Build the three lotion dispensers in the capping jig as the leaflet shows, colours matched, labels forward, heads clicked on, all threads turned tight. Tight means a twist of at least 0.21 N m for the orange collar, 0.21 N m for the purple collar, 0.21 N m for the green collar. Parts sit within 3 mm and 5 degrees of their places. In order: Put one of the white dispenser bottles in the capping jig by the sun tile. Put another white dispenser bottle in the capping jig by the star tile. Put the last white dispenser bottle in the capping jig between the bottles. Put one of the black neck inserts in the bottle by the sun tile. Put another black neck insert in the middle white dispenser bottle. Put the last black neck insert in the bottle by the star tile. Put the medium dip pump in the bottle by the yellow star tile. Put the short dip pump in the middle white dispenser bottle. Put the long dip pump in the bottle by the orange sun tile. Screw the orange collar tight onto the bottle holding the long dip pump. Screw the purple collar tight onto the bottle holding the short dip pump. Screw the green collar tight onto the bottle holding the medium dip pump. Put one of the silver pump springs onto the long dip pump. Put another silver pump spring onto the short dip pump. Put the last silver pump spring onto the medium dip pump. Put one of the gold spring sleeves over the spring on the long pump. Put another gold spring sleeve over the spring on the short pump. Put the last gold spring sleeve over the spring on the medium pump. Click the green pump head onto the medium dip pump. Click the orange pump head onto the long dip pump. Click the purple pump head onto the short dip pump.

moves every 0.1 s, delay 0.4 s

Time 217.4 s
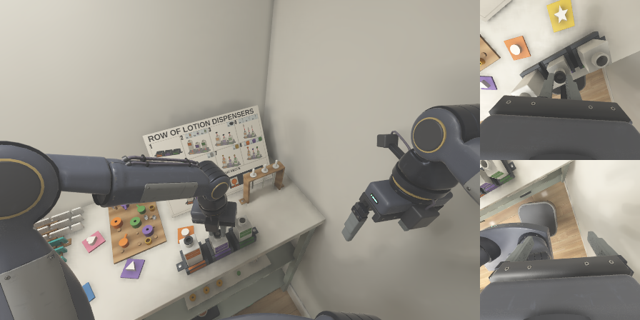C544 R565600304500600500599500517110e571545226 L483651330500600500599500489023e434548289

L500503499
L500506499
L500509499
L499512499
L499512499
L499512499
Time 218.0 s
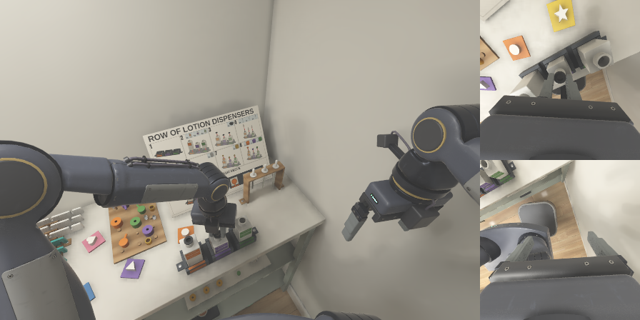C544 R565600304500600500599500517110e571545226 L483653330500600500599500489023e434548290

hold
hold
hold
L499506498
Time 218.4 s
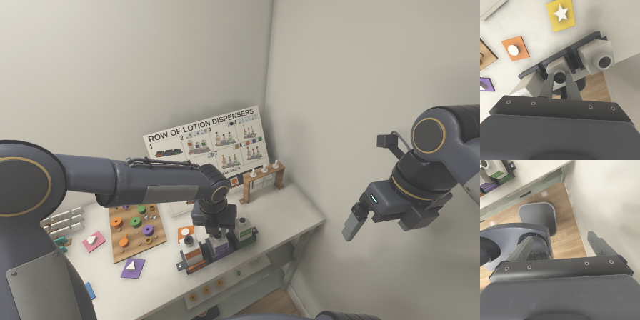C544 R565600304500600500599500517110e571545227 L483654331500600501599500489023e434549291

L499501498
L499498498
L499496499
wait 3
L500501499
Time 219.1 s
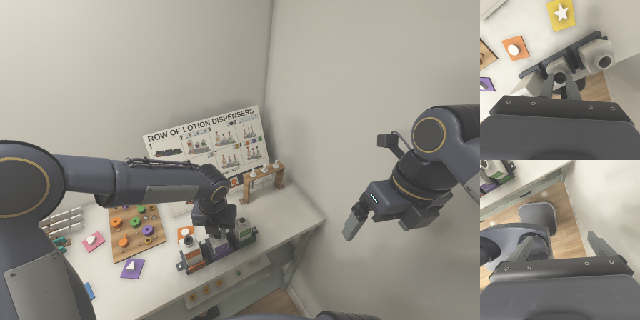C544 R565600304500600500599500517110e571545226 L483654330500600500599500489023e434548290

L500503499500500500512
hold
L499501499
hold
hold
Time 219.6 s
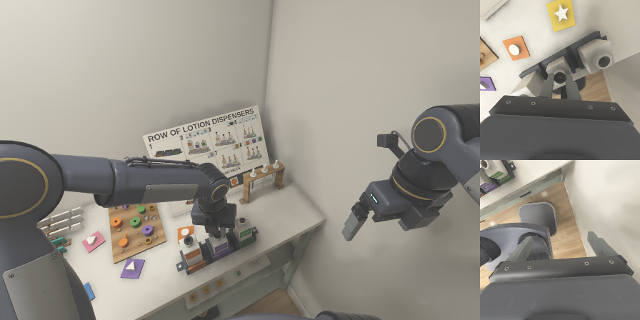C544 R565600304500600500599500517110e571545226 L483653330500600500599500489023e434548290

hold
L500497499
L499487499500499500500
L496476501500496500500
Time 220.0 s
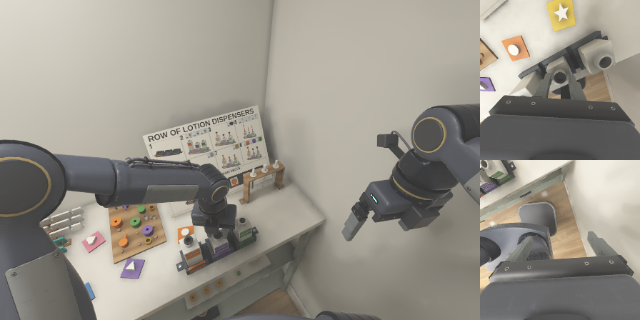C544 R565600304500600500599500517110e571545226 L483654330500600500599500489035e434548290

L485470506499486500500e488493486
L474473512498475500500e486495488
L467484516497469500500
L465494518497466499500
L464500517497465499500
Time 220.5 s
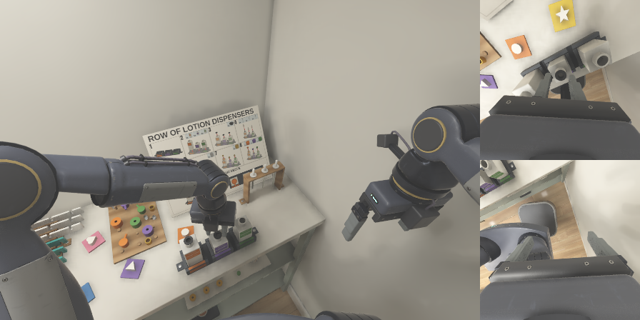C544 R565600304500600500599500517110e571545226 L483651330500600500600500490035e433547288

L464500517497465498500
L465499517497466498500
L465499518498466498500
L465499519498465498500
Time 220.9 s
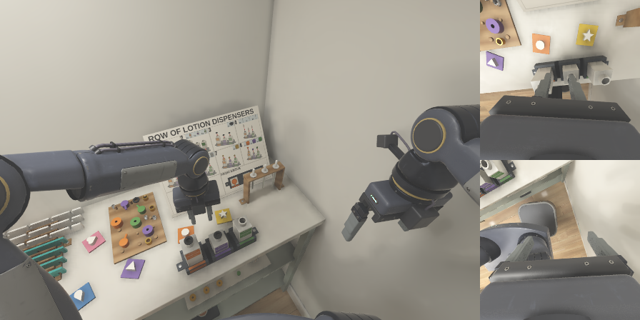C544 R565600304500600500599500517110e572545226 L471642337501600496595500532035e428546284

L465499519498466498500
L465500519499465497500
L466500518500466497500
L465499519500466497500
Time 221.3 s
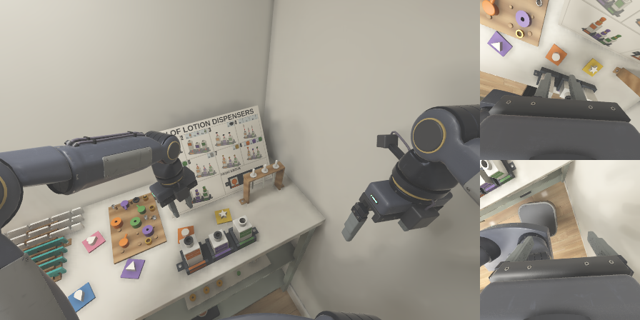C544 R565600304500600500599500517110e572545226 L456642344507600494568500574035e424547284

L465499520500465497500
L464499520500465497500
L465499519501466497500
L464499520502466497500
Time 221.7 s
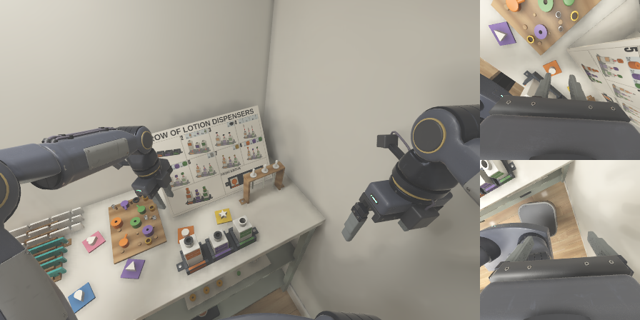C544 R565600304500600500599500517110e572545226 L442642352513599497524500597035e421549285

L464499520502465497500
L464500520502465497500e492508506
L465502519502466497500
L467514518502468498500
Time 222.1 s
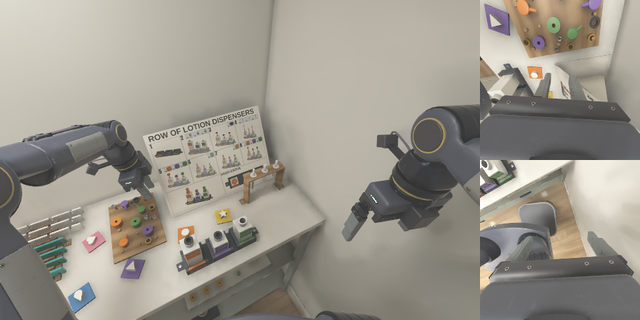C544 R565600304500600500599500517110e572545226 L427642361518598504475500597035e419551287

L469528517503471499500
L481541511502482499500
L490547504501491500500
L497541500
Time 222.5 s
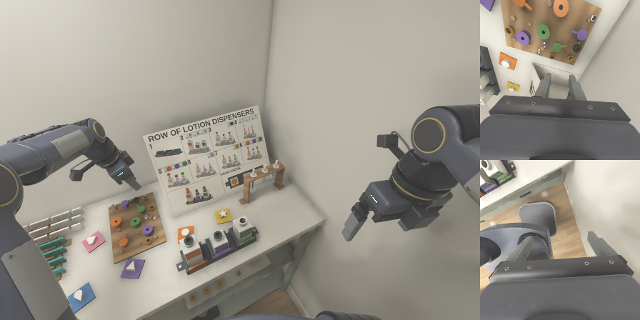C544 R565600304500600500599500517110e572545226 L414642369517597514436500577035e416554290

L499529499
L501515499501500500500
hold
hold
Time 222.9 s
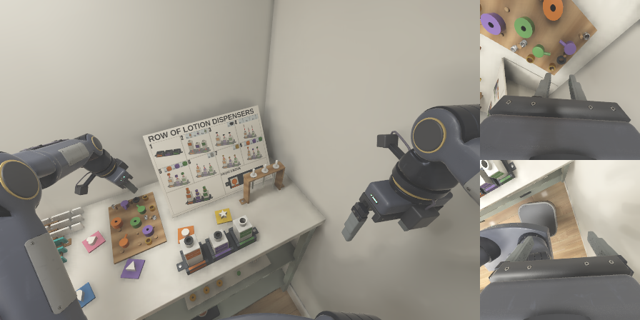C544 R565600304500600500599500517110e572545226 L403657375513597522414501550035e414561297

L500498499
hold
hold
L500505499
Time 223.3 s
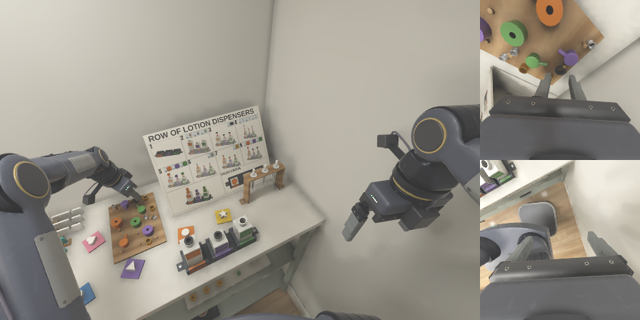C544 R565600304500600500599500517110e572545226 L403666375513597522413500550035e413564300

L500511500
L500514500
L500512500
L500507499
L501502499
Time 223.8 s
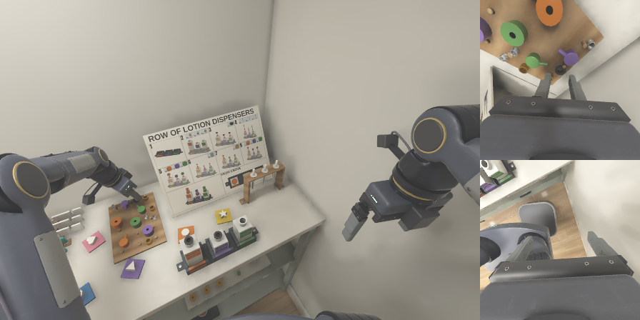C544 R565600304500600500599500517110e572545226 L403666375513597523413500550035e413564300

hold
L501499499500500500478
L500499499
hold
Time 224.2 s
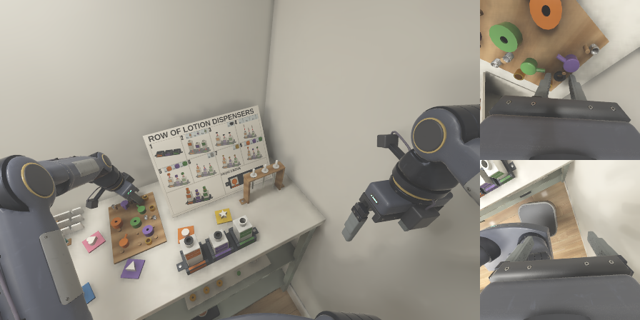C544 R565600304500600500599500517110e572545226 L403671375513597522413500550035e412567302

hold
hold
hold
hold
hold
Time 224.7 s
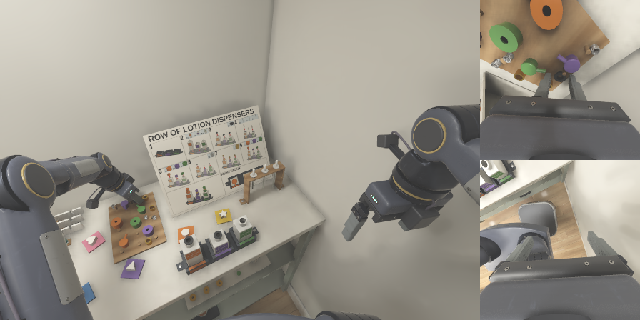C544 R565600304500600500599500517110e572545226 L403671375513597522413500550034e412567302

L500487499
L500473499
L501458499
L502450498500501500500
L508446497500504500500
